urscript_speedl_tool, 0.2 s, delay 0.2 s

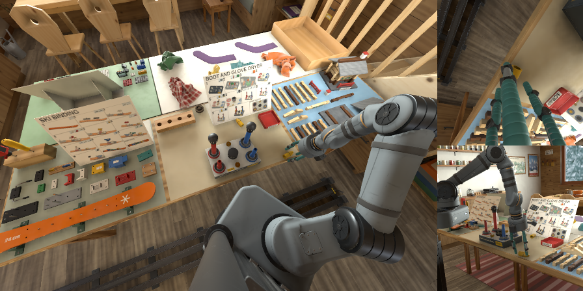R 412 785 325, -9 98 17, -99 -8 -10, 62. Base. Camera 828, 0 90 44, 100 0 0

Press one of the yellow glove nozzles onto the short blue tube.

speedl(in_tool([0.000, 0.000, 0.008, 0.02, 0.00, -0.01]), a=5)
rq_move(213)
set_base([0.000, 0.000, 0.00])
